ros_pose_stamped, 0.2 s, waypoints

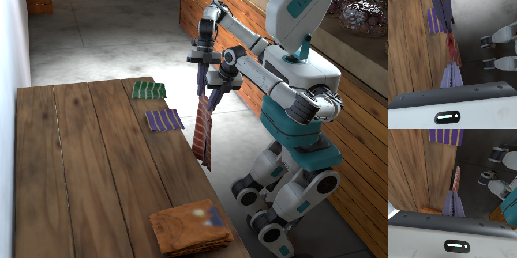R 439 -52 1033, 14 33 -93, -99 -1 -15, 2. L 438 67 1033, 15 -32 -93, -99 -1 -15, 3. Base. Camera 998 1445 1864, -29 -80 -53, -95 31 6
right_pose: {position: {x: 0.4386, y: -0.0524, z: 1.0327}, orientation: {x: -0.707, y: 0.684, z: 0.065, w: 0.168}}
right_gripper: {position: 0.0022}
left_pose: {position: {x: 0.4382, y: 0.0666, z: 1.0334}, orientation: {x: 0.691, y: -0.700, z: 0.170, w: 0.061}}
left_gripper: {position: 0.0025}
base: {forward: 0.0000, left: 0.0000, turn_left: 0.000}

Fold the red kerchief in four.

right_pose: {position: {x: 0.4804, y: -0.0528, z: 0.9927}, orientation: {x: -0.708, y: 0.681, z: 0.054, w: 0.180}}
right_gripper: {position: 0.0006}
left_pose: {position: {x: 0.4799, y: 0.0678, z: 0.9932}, orientation: {x: 0.688, y: -0.702, z: 0.175, w: 0.057}}
left_gripper: {position: 0.0009}
base: {forward: 0.0004, left: 0.0000, turn_left: 0.000}
